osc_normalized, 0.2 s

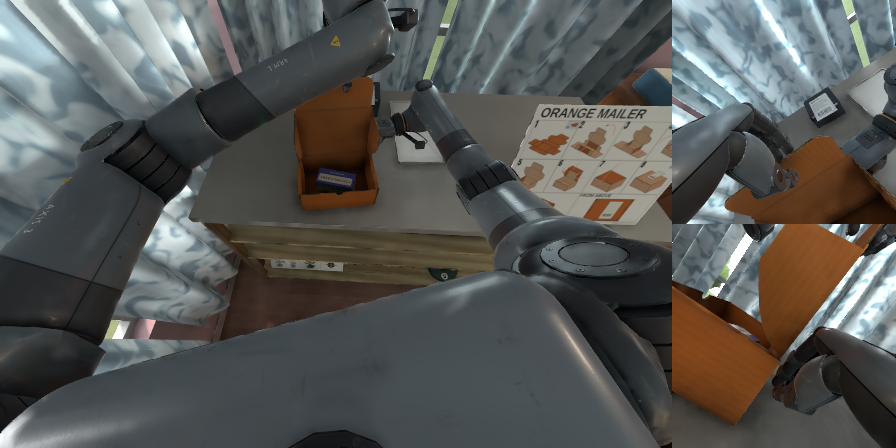R 622 -207 827, 0 59 -80, 11 80 59, 0, tips 17 40 123, 24 51 125, 6 50 124, -13 51 121. L 607 -162 1068, 10 -1 -100, -98 15 -10, 18, tips 17 -29 123, 25 -64 125, 6 -64 125, -14 -64 121. Base. Head -14 62. Camera 113 -16 1354, 46 -11 -88, -24 -97 0

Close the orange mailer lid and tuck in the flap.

[-0.016, 0.031, -0.015, 0.000, 0.000, 0.000, 1.00, 0.000, 0.000, 0.000, 0.000, 0.000, 0.000, 0.000, 0.000, 0.000, 0.000, 0.000, 0.000, 0.000, -0.004, -0.013, 0.000, 0.000, 0.000, 0.77, 0.001, -0.008, 0.000, -0.001, 0.014, 0.000, 0.000, 0.015, 0.000, 0.001, 0.015, 0.000, 0.000, 0.000, 0.000, 0.000, 0.000]
